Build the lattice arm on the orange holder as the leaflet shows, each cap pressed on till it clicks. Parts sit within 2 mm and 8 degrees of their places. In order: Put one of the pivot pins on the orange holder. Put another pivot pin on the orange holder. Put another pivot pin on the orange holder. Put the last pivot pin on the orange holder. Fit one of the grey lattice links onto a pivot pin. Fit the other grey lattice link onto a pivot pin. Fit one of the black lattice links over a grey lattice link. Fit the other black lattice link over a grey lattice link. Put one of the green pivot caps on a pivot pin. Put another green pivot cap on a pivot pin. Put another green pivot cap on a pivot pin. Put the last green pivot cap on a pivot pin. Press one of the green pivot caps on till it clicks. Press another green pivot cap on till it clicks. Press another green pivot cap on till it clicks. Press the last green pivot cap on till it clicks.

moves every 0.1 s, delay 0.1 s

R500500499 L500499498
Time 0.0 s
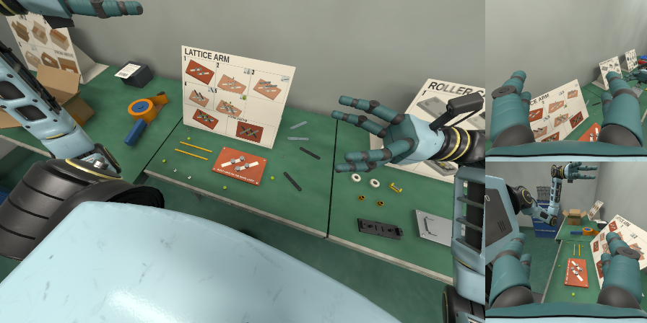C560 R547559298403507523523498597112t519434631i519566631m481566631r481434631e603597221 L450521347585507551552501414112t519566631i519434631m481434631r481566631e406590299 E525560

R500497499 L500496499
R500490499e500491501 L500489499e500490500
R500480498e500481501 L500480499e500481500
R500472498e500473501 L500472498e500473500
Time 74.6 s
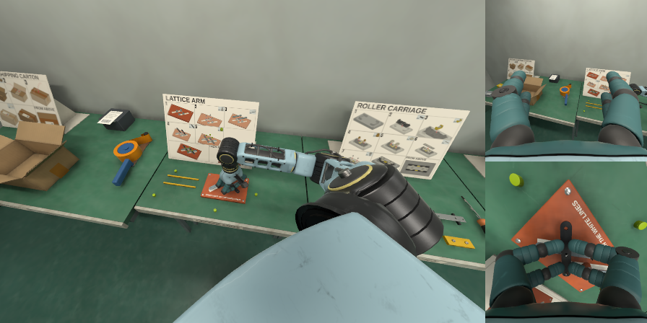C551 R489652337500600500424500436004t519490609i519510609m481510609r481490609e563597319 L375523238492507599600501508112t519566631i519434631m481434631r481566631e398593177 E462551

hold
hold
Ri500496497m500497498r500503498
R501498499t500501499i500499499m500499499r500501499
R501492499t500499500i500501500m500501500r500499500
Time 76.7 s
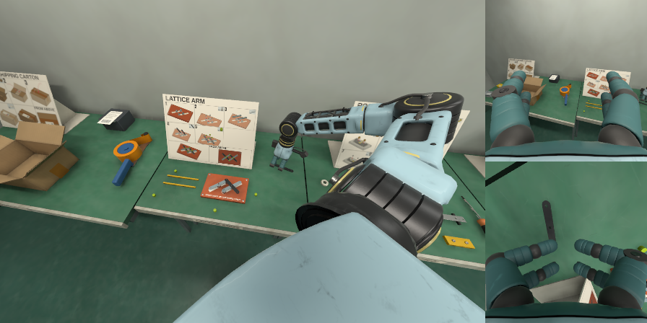C551 R544646362499600499449499414020t519482609i519518609m481518609r481482609e593553317 L375523238492507599600501508112t519566631i519434631m481434631r481566631e398593177 E462551

R517520507501496499500
R508515502
R503509500
hold
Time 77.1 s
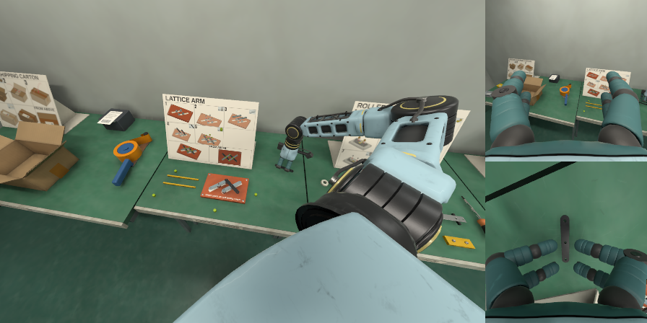C551 R550652365500600500453500412020t519482609i519518609m481518609r481482609e593555317 L375523238492507599600501508112t519566631i519434631m481434631r481566631e398593177 E462551

hold
R500500499500500500500
hold
hold
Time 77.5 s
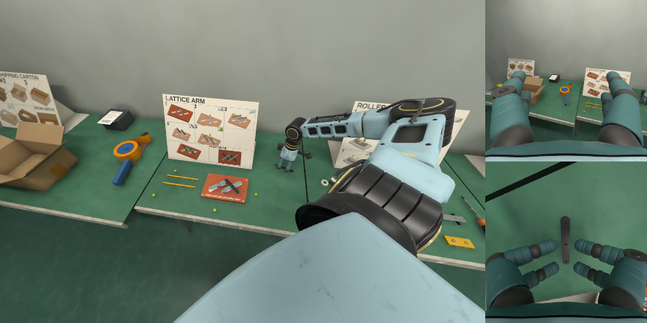C551 R550653365500600500453500412020t519482609i519518609m481518609r481482609e593556317 L375523238492507599600501508112t519566631i519434631m481434631r481566631e398593177 E462551

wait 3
R500499499
hold
hold
R501506499t500498500i500502500m500502500r500497500
R501512499
R501518499i500502500r500498500
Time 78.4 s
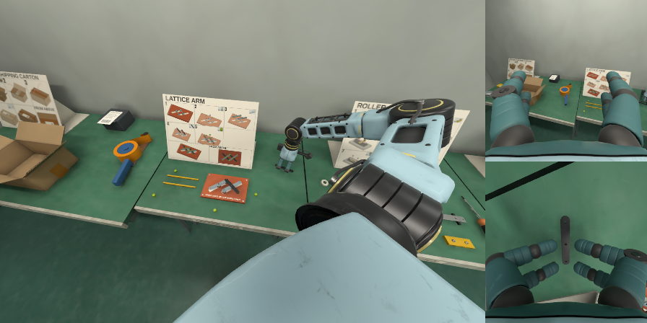C551 R550654365500600500453500412021t519481609i519518609m481519609r481481609e593556317 L375523238492507599600501508112t519566631i519434631m481434631r481566631e398593177 E462551

R501520500
R500516499
hold
R500503499
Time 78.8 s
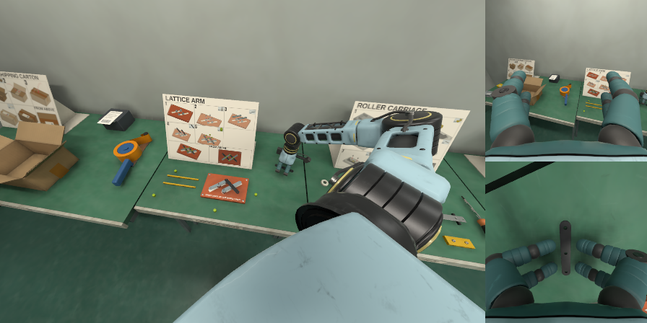C551 R550660365500600500453500412024t519480609i519520609m481520609r481480609e593563316 L375523238492507599600501508112t519566631i519434631m481434631r481566631e398593177 E462551

hold
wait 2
Rt500505500i500495500m500495500r500505500
hold
Ri500495500m500495500r500505500
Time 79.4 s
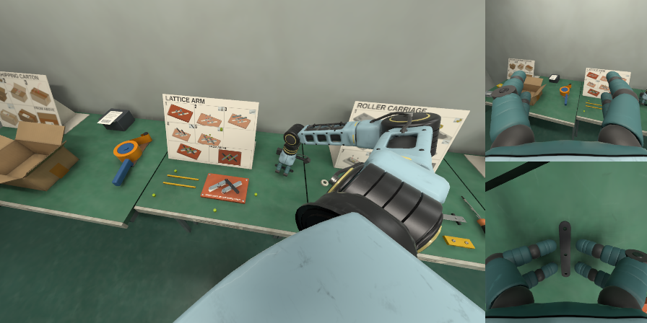C551 R550660365500600500453500412020t519482609i519518609m481518609r481482609e593563316 L375523238492507599600501508112t519566631i519434631m481434631r481566631e398593177 E462551

Rt500505500i500495500m500495500r500505500
Rt500505500i500495500m500495500r500505500
Rt500505500i500495500m500495500r500505500
Rt500505500i500495500m500495500r500505500
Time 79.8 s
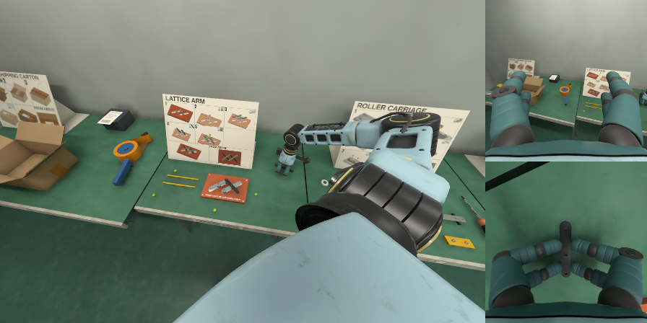C551 R550660365500600500453500412008t519488609i519512609m481512609r481487609e593563316 L375523238492507599600501508112t519566631i519434631m481434631r481566631e398593177 E462551

Rt500500501i500499500m500495500r500505500
Rt500501499i500498499m500499499r500501499
Rt500502498i500496497m500497497r500503497
Rt500503497m500496496r500504496
Rt500503498
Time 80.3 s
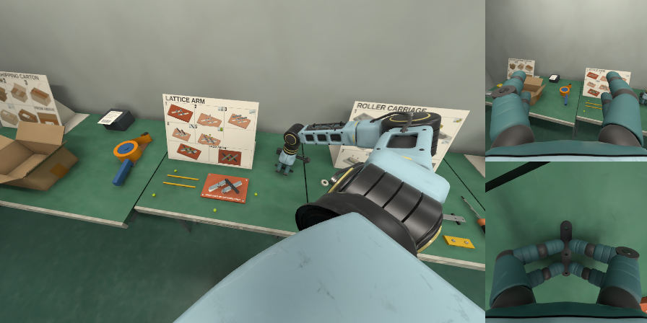C551 R550660365500600500453500412004t519490609i519510609m481510609r481490609e593563317 L375523238492507599600501508112t519566631i519434631m481434631r481566631e398593177 E462551

R501497499i500496497
R500491499
R495483495500501500500
R487477489500503500500
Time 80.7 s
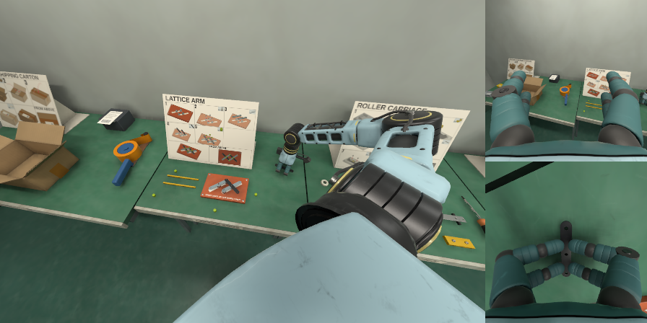C551 R550659364500600500453500412004t519490609i519510609m481510609r481490609e593562316 L375523238492507599600501508112t519566631i519434631m481434631r481566631e398593177 E462551

R475475481500505500500
R463477474500507500500
R453479470500508500500
R446482469500508501500
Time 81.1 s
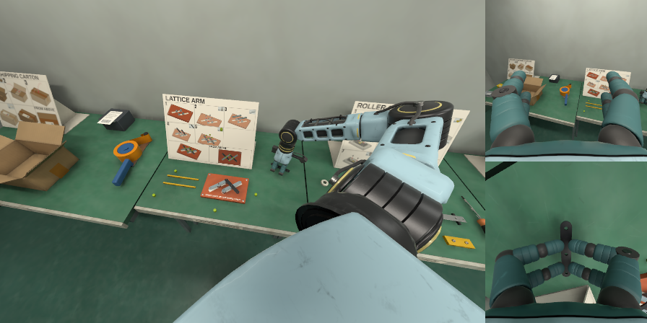C551 R541651359501600500448501414004t519490609i519510609m481510609r481490609e593557317 L375523238492507599600501508112t519566631i519434631m481434631r481566631e398593177 E462551

R441484471500509501500
R438487473499509501500
R436489476499509500500
R435490479500509500500
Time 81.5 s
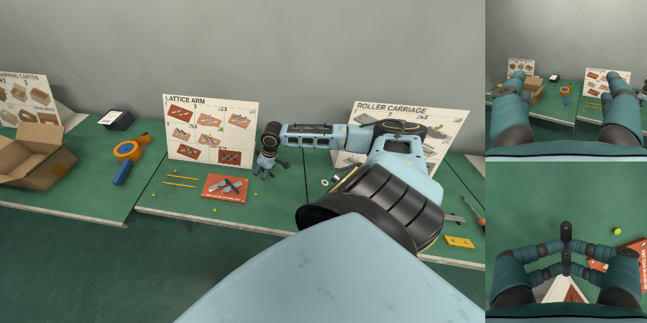C551 R522646350500600500440500420004t519490609i519510609m481510609r481490609e590569317 L375523238492507599600501508112t519566631i519434631m481434631r481566631e398593177 E462551

R434491481500508500500
R433491483500509500500
R433493484500508501500
R433495486500508501500
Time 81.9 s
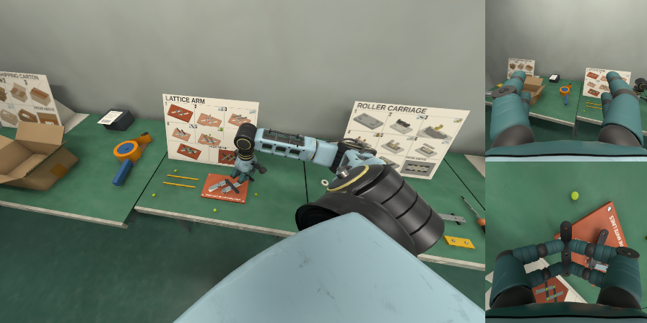C551 R500643344501600500432500427004t519490609i519510609m481510609r481490608e575588320 L375523238492507599600501508112t519566631i519434631m481434631r481566631e398593177 E462551

R438500488501508501500
R445505490501507500500
R458510492501506500500
R473515494501505501500
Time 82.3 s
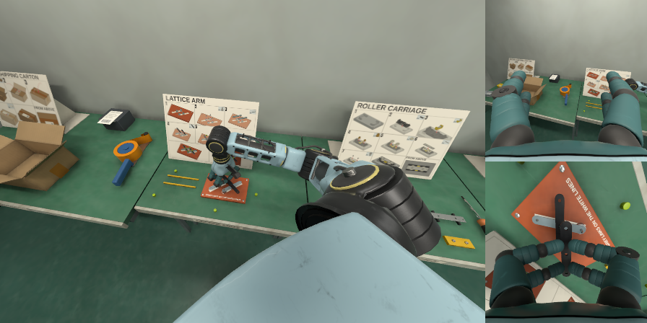C551 R480643340501600500426500433004t519490609i519510609m481510609r481490608e556597322 L375523238492507599600501508112t519566631i519434631m481434631r481566631e398593177 E462551

R486515497i500495496r500503498
R495512498
hold
R501503500
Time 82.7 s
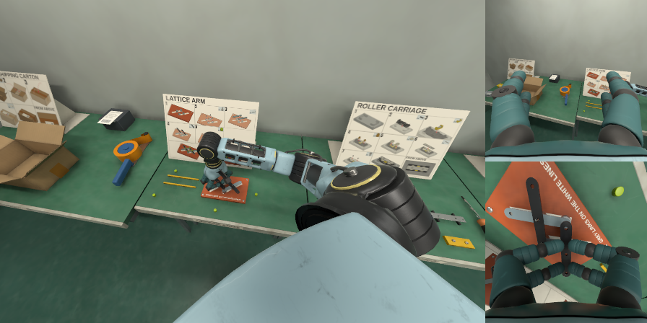C551 R475648339500600500423500436004t519490609i519510609m481510609r481490609e549600321 L375523238492507599600501508112t519566631i519434631m481434631r481566631e398593177 E462551

R501502500
hold
hold
hold
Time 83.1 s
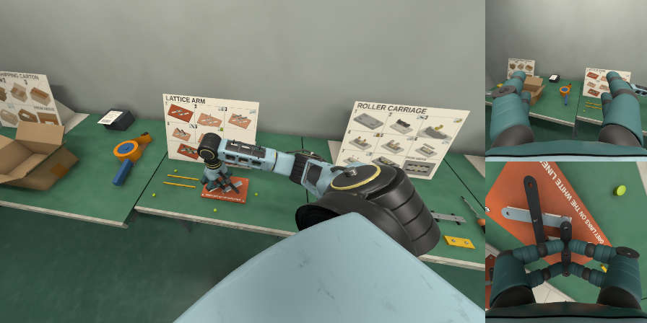C551 R475649339500600500423500436004t519490609i519510609m481510609r481490609e549600320 L375523238492507599600501508112t519566631i519434631m481434631r481566631e398593177 E462551

hold
hold
R502499500
hold
hold
R502500500
hold
Rm500496498
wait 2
R501501500
R501502500
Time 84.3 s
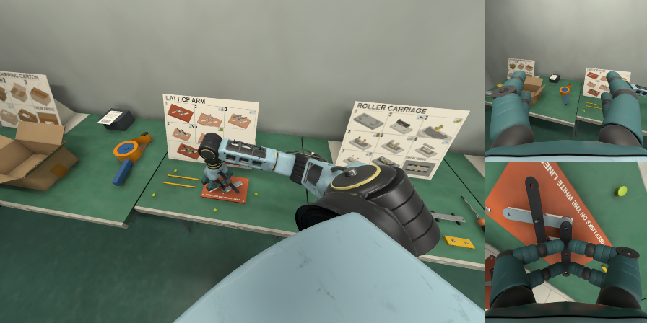C551 R475649340500600500423500436004t519490609i519510609m481510609r481490609e549600320 L375523238492507599600501508112t519566631i519434631m481434631r481566631e398593177 E462551

R501505500
R501506500
R501508500
R501508500
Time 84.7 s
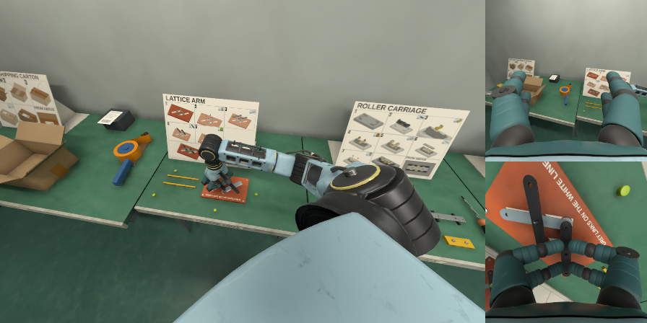C551 R475650340500600500424500436004t519490609i519510609m481510609r481490609e549600320 L375523238492507599600501508112t519566631i519434631m481434631r481566631e398593177 E462551

R501507499
R501505499
hold
R501501500
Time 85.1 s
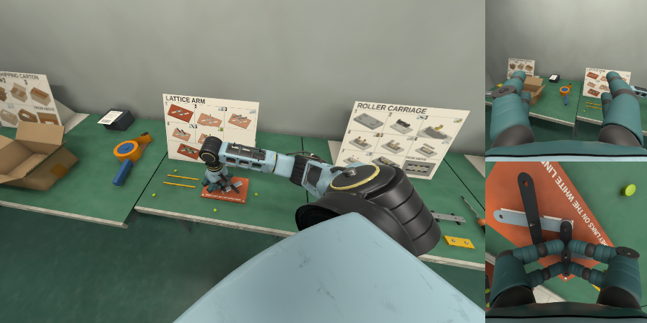C551 R475653340500600500423500436004t519490609i519510609m481510609r481490609e549601320 L375523238492507599600501508112t519566631i519434631m481434631r481566631e398593177 E462551

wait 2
R501499500t500502498i500497498m500498499r500502499
R501497500t500501500i500501500m500501500r500501500
R501492500t500498500i500502500m500502500r500498500
R501486500t500495500i500505500m500505500r500495500
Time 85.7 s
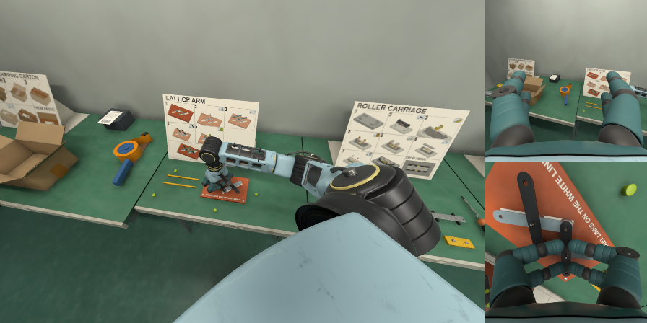C551 R475653340500600500423500436004t519490609i519511609m481510609r481490609e549601319 L375523238492507599600501508112t519566631i519434631m481434631r481566631e398593177 E462551

R501478499t500492500i500507500m500507500r500493500
R501473499r500494500
R501474499
R501479500
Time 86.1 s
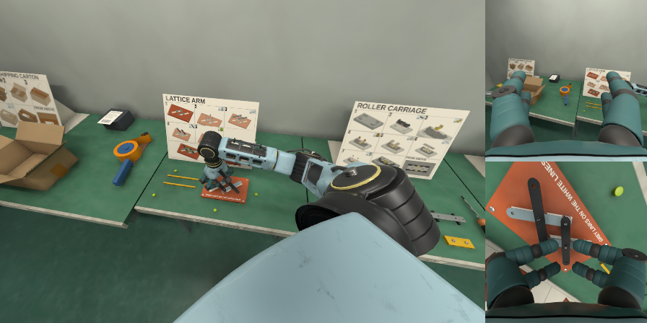C551 R475646339500600501423500436018t519483609i519517609m481517609r481484609e549599321 L375523238492507599600501508112t519566631i519434631m481434631r481566631e398593177 E462551

R501487500
hold
hold
hold
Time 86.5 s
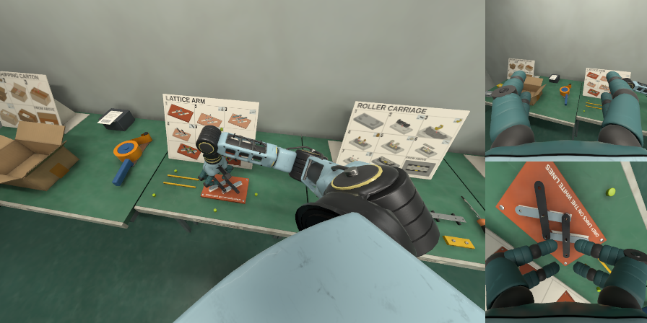C551 R475641340500600501423500436020t519482609i519518609m481518609r481483609e549598322 L375523238492507599600501508112t519566631i519434631m481434631r481566631e398593177 E462551

hold
Rt500498503i500502503m500502503r500498503
Rt500488513i500512513m500512513r500488513
Rt500473521i500529522m500530522r500470522
Rt500462520i500541520m500541520r500458520
Rt500463510i500537511m500537511r500462511
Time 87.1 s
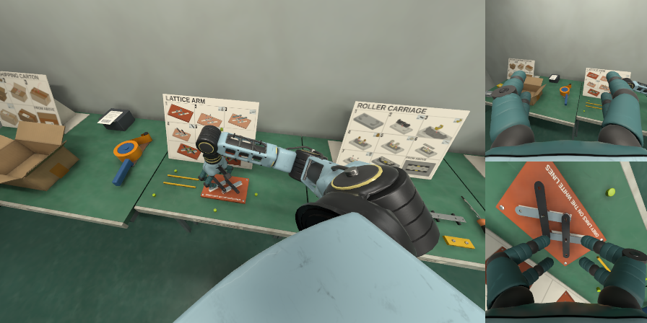C551 R475641340500600500423500436053t519465625i519533625m481534625r481467625e549598322 L375523238492507599600501508112t519566631i519434631m481434631r481566631e398593177 E462551

Rt500477502i500523503m500522503r500478503
Rt500489499i500512499m500512499r500488499
hold
Ri500503500
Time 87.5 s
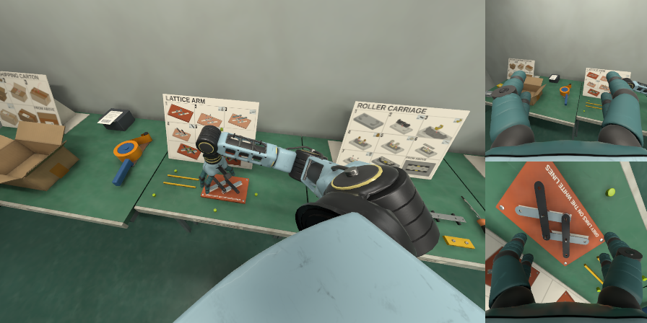C551 R475641340500600500423500436112t519434631i519564631m481564631r481435631e549598322 L375523238492507599600501508112t519566631i519434631m481434631r481566631e398593177 E462551

R498499499498503499500t500512500i500488500m500488500r500512500
R491498496496509497500r500512500
R482496493493517495500t500511500r500512500e471499502
R473494490490525494500t500510499i500490499m500490499r500510499e463492507
R467493489488531494500t500511500i500489500m500489500r500511500e460484511
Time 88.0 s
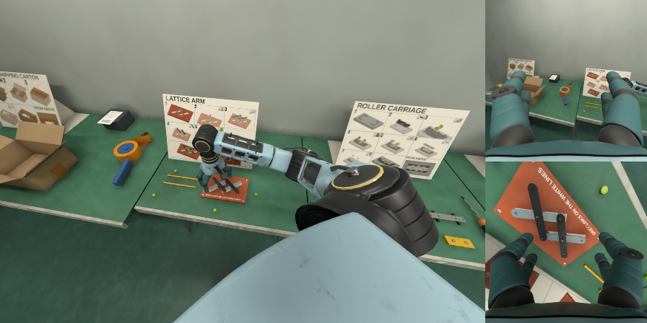C551 R472641339502600496418500442092t519446631i519554631m481554631r481445631e544598322 L375523238492507599600501508112t519566631i519434631m481434631r481566631e398593177 E462551

R464492488486534494500t500511500i500488500m500489500r500511500e460483508
R464492489485535495500t500512500i500488500m500488500r500512500e461488502
R464493490485535497500t500511500i500488500m500488500r500512500e464494495
R463494491484535499500t500511500i500488500m500488500r500512500e468497492
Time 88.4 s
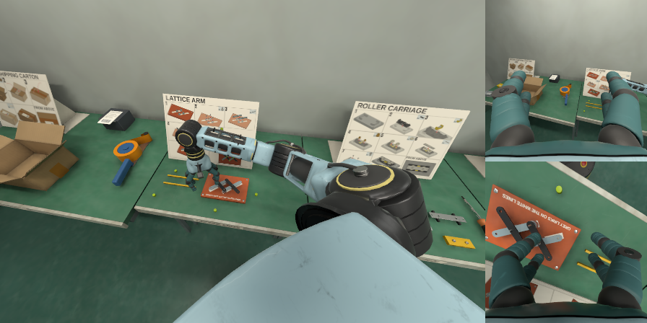C551 R461639335505598480403500475068t519458631i519542631m481543631r481457631e531594324 L375523238492507599600501508112t519566631i519434631m481434631r481566631e398593177 E462551

R463495491484535501500t500512500i500488500m500488500r500512500
R463496493484536502500t500512500i500488500m500488500r500512500
R463497494485536504500t500502500i500497500m500497500r500502500
R463498495485536505500t500505498i500492498m500491498r500508498
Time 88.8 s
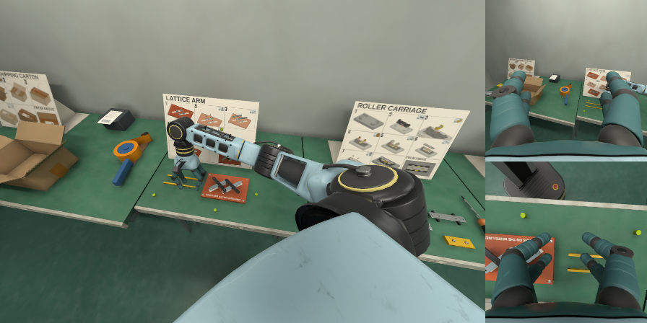C551 R448637332495592462401501515041t519472631i519529631m481529631r481470631e521593322 L375523237492507599600501508112t519566631i519434631m481434631r481566631e398593177 E462551

R463499495486535507500t500502499i500498499m500498499r500502499
R463500496487535509500t500506499i500493499m500493499r500508499
R463501497488536510500t500502501i500498501m500498501r500503501
R463502498488536512500t500501500i500497500m500497500r500503500
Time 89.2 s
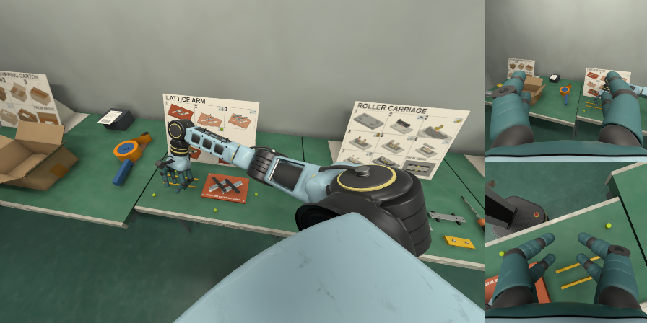C551 R435636330472584454415501553032t519476630i519524630m481524630r481475630e517595318 L375523237492507599600501508112t519566631i519434631m481434631r481566631e398593177 E462551

R463502498489536513500t500499501i500501501m500501501r500499501
R464503499491536514500r500499500
R464505499492536515500i500501500m500501500
R464507499494536516500t500501500
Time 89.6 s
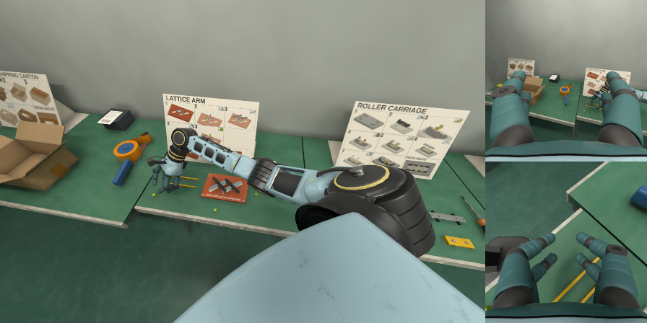C551 R421637329445573460442501582030t519477631i519522631m481522631r481477631e518601312 L375523237492507599600501508112t519566631i519434631m481434631r481566631e398593177 E462551

R465510499495535516500
R472513499497531514500r500501500
R482515500498524512500
R491513500500516508500
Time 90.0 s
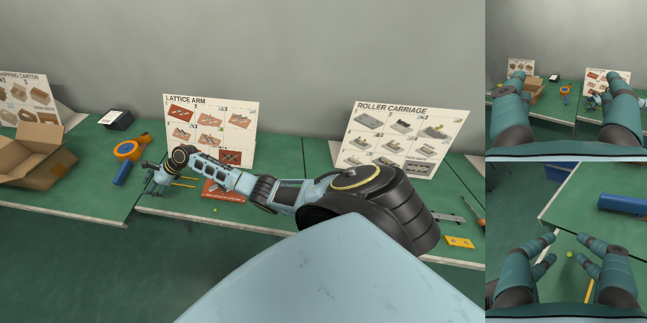C551 R409640329423561481477501597029t519478631i519523631m481523631r481477631e519608303 L375523238492507599600501508112t519566631i519434631m481434631r481566631e398593177 E462551

R497509501
R500505500
hold
hold
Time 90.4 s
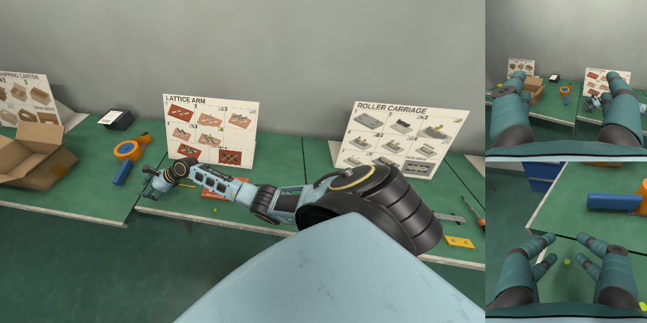C551 R406644330417555492491501600029t519478631i519523631m481523631r481478631e519611298 L375523238492507599600501508112t519566631i519434631m481434631r481566631e398593177 E462551

hold
R501505501t500504500i500496500m500496500r500504500
R500512501t500503499i500496499m500496499r500504499
R500518501t500503500i500496500m500496500r500503500
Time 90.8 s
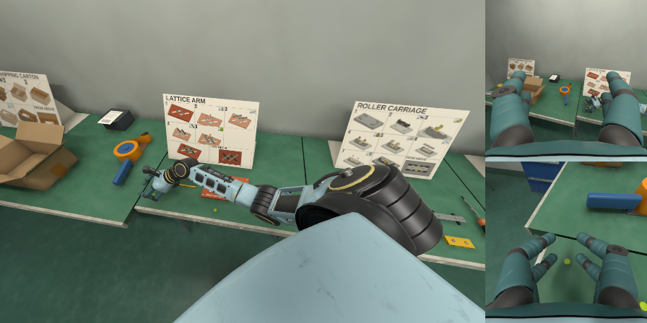C551 R406644330417555492491500600028t519478631i519523631m481522631r481478631e520611298 L375523238492507599600501508112t519566631i519434631m481434631r481566631e398593177 E462551

R501519501t500502499i500497499m500497499r500503499
R501515500t500505499i500493498m500493498r500508498
Rt500501500i500499500m500499500r500501500
R501503499t500503499i500495499m500495499r500505499
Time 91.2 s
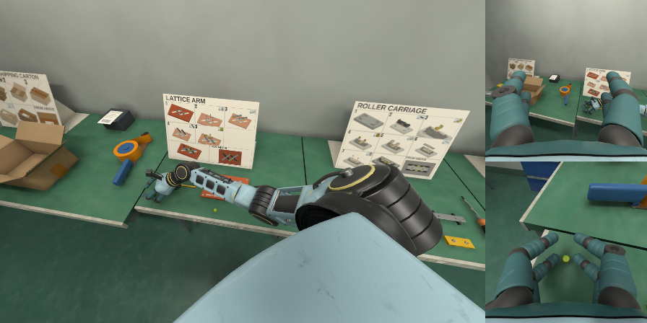C551 R406650330417555492491500600020t519482630i519518630m481518630r481483630e518611297 L375523238492507599600501508112t519566631i519434631m481434631r481566631e398593177 E462551

Rt500498501i500503502m500503502r500496502
Rt500498501
hold
hold
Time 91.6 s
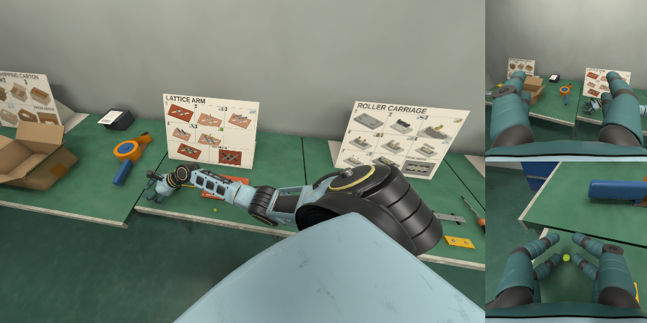C551 R406651330417555492491500600018t519483631i519517631m481517631r481483631e518611297 L375523238492507599600501508112t519566631i519434631m481434631r481566631e398593177 E462551

Rt500505500i500495500m500495500r500505500
hold
Rt500505500r500506500
Rt500505500i500495500m500495500r500506500
Rt500505500i500495500m500495500r500505500
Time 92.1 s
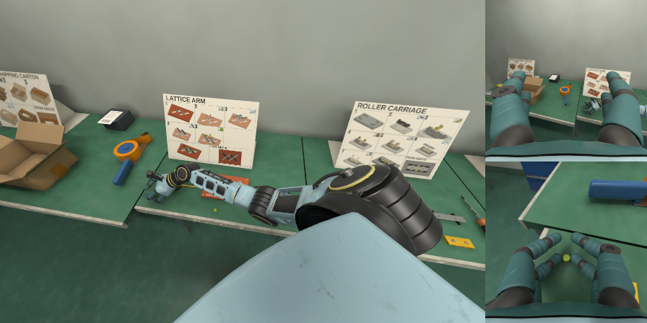C551 R406651330417555492491500600011t519486631i519514631m481514631r481486631e518611297 L375523238492507599600501508112t519566631i519434631m481434631r481566631e398593177 E462551

Rt500505500i500495500m500499500r500501500
Rt500505500i500495500
Rt500505500i500495500m500500499
R501496500500501501500t500501500i500499500m500497499r500503499
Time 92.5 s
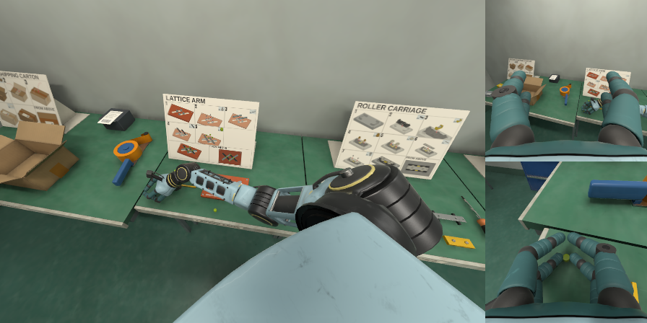C551 R406651330417555492491500600001t519492631i519509631m481513632r481487632e518611297 L375523238492507599600501508112t519566631i519434631m481434631r481566631e398593177 E462551

R502490500t500503498i500495497m500492497r500509497
R508483500t500506496i500490494m500486494r500514494
R519479500500502500500t500509495i500485492m500482492r500519492
R534478500500504500500t500503499i500495498m500491497r500509497
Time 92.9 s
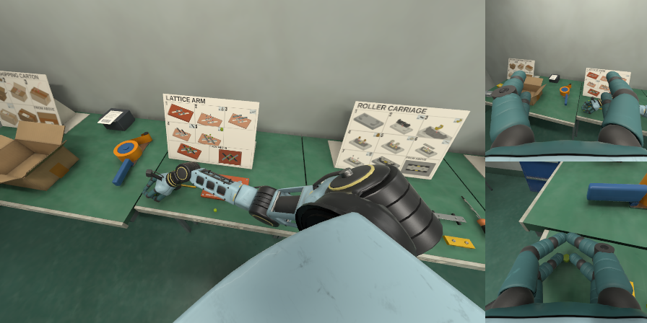C551 R406649330416555493492500600000t519494630i519507630m481512631r481489632e519612297 L375523238492507599600501508112t519566631i519434631m481434631r481566631e398593177 E462551

R549479500500505500500t500501500i500498499m500494498r500506498
R559481500500506500500t500500499
R565484501500506500500t500500499i500498499
R567486503500507500500
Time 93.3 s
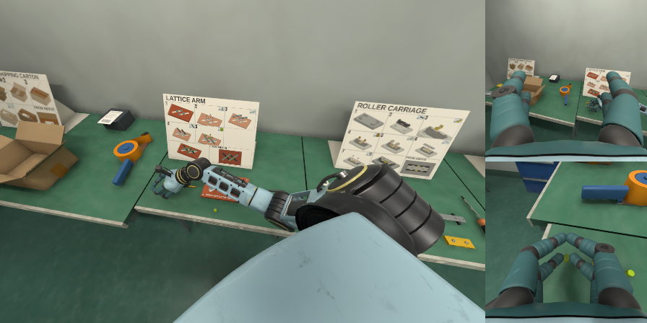C551 R419642330416555498497500600000t519494630i519507630m481512631r481488632e533616294 L375523238492507599600501508112t519566631i519434631m481434631r481566631e398593177 E462551

R568487505499507501500
R568487508499507501500
R568488510499506501500t500502500
R567489513500506500500i500497499
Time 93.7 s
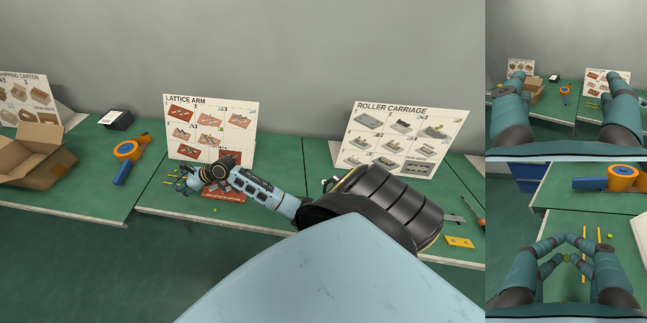C551 R441637332416555505506500600000t519493630i519507630m481512631r481488632e552618289 L375523238492507599600501508112t519566631i519434631m481434631r481566631e398593177 E462551

R566491516500506500500
R561495517500506500500
R554502517500506500500
R541509514500505500500
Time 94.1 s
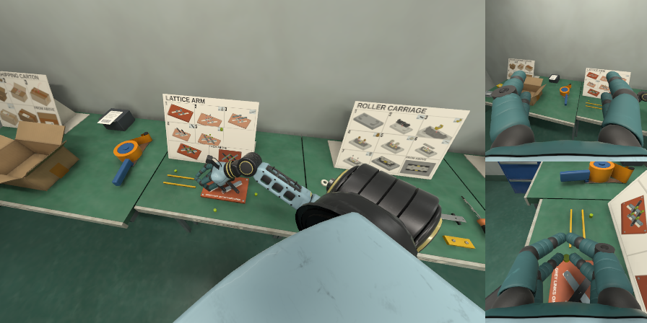C551 R462634336417555510513500599000t519493631i519507630m481512631r481488632e569615285 L375523238492507599600501508112t519566631i519434631m481434631r481566631e398593177 E462551

R527516510
R514517506500502500500t500502499
R506513502
hold
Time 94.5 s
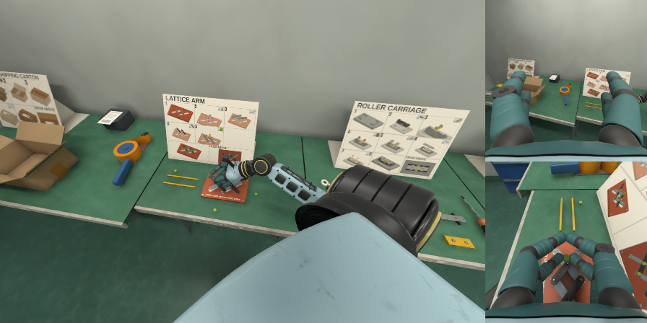C551 R473638340417554514517500599000t519493631i519507630m481512631r481488632e576612282 L375523238492507599600501508112t519566631i519434631m481434631r481566631e398593177 E462551

R502503499
hold
R501501500
R501500500
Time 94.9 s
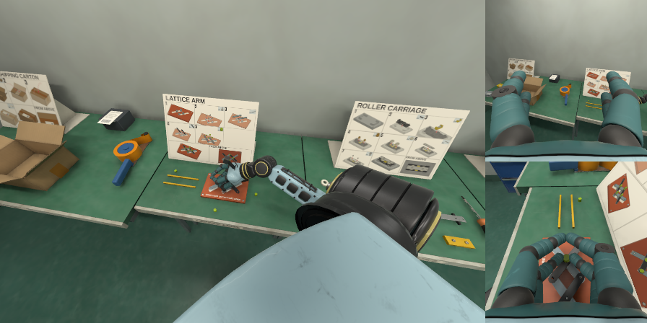C551 R473640340417555514517500599000t519494630i519507630m481512631r481488632e576612281 L375523238492507599600501508112t519566631i519434631m481434631r481566631e398593177 E462551

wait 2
R501501499
R501502499
R501504499
R501504500
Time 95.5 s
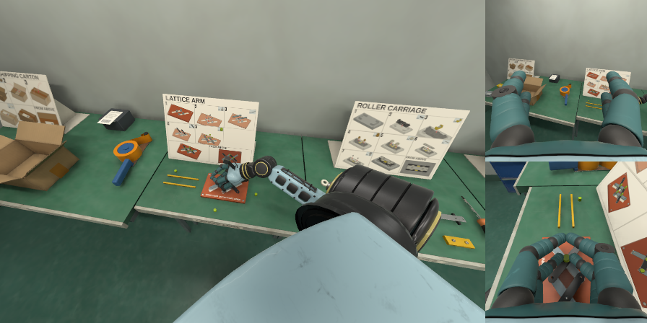C551 R473641340417555514517500598000t519494630i519507630m481512631r481488632e576612281 L375523238492507599600501508112t519566631i519434631m481434631r481566631e398593177 E462551

R501505500
R501505500
R501504500
R501503499
